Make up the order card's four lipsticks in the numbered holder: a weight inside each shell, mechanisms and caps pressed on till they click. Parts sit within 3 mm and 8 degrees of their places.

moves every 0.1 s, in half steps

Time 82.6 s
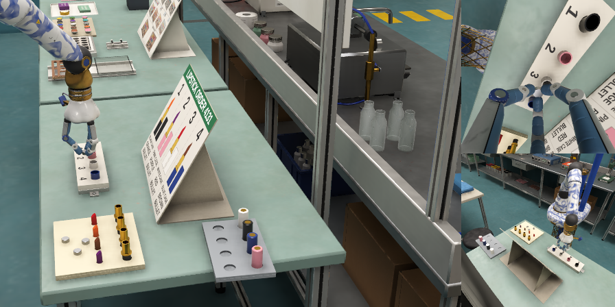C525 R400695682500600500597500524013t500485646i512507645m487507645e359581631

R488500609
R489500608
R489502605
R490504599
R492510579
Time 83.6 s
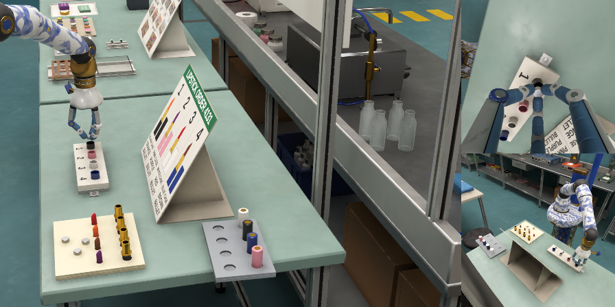C525 R397699714500600500597500524013t500485646i512507645m487507645e360601651

hold
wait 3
R500502500
R500504500
R500508500
R501510498
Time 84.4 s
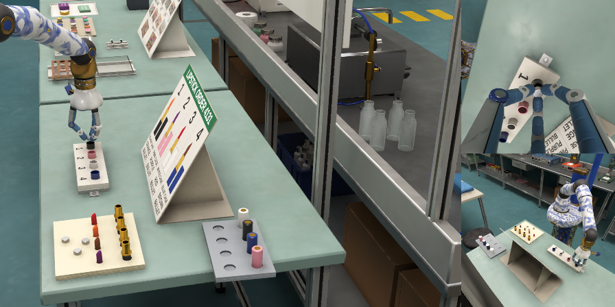C525 R397700714500600500597500524013t500485646i512507645m487507645e360601651

R501510498i493496497
R500510500
R500510500
R500510500
R500508500
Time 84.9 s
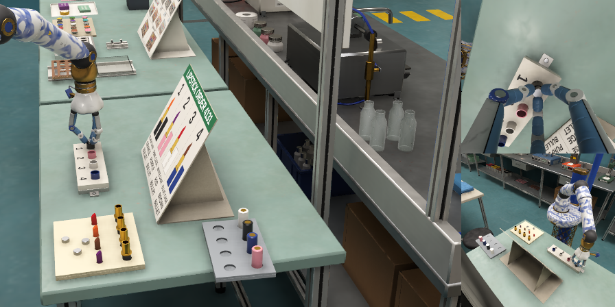C525 R397702714500600500597500524013t500485646i512507646m487507645e360602652

R500498500
Rt500508496i493496496m507494497
hold
hold
hold
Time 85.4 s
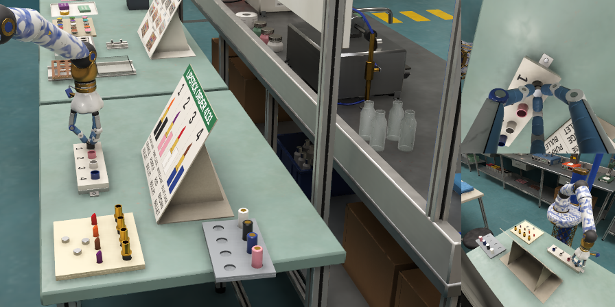C525 R397702714500600500597500524013t500485646i512507645m487507645e360602652

hold
R500492500
R500482500
R500472500
R500466500
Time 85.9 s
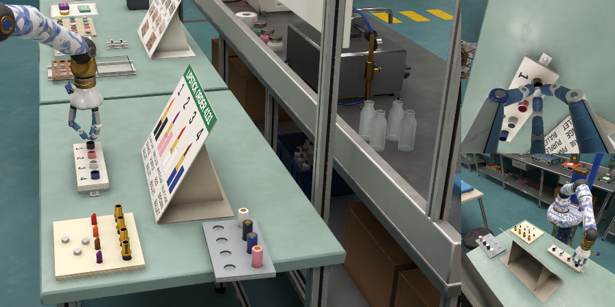C525 R397698714500600500597500524013t500485645i512507645m487507646e360601651

R500468500
R500476500
R500488500
Ri494495497m509494495
hold
